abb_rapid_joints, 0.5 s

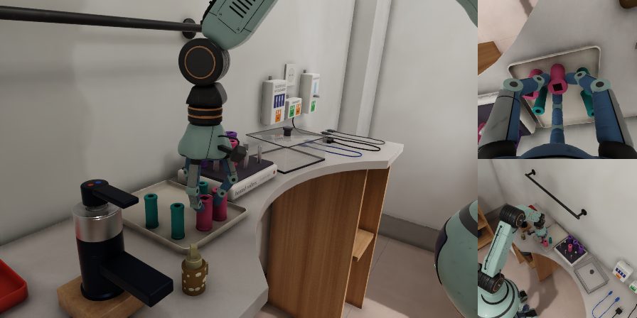R joints -31 37 101 -6 36 -20, 420 265 65, 0 0 -100, 56 83 0, 27, tips 0 -21 146, 20 11 146, -18 10 146. Torso joints 284. Base. Camera -18 639 350, 65 -69 -33, -72 -70 4
MoveAbsJ [-30.9,37.0,101.2,-6.3,35.6,-20.2], vmax, fine, tool0;
g_MoveTo 26.9;
Set_thumb [0.0,-21.4,146.1];
Set_index [19.5,11.1,146.0];
Set_middle [-17.7,10.2,146.1];
Set_torso [283.7];
Set_base [0.0,0.0,0.0];

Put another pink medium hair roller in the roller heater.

MoveAbsJ [-28.3,31.7,97.1,-3.5,44.0,-21.2], vmax, fine, tool0;
g_MoveTo 11.9;
Set_thumb [0.0,-12.2,142.4];
Set_index [8.5,5.1,141.0];
Set_middle [-6.9,3.3,141.1];
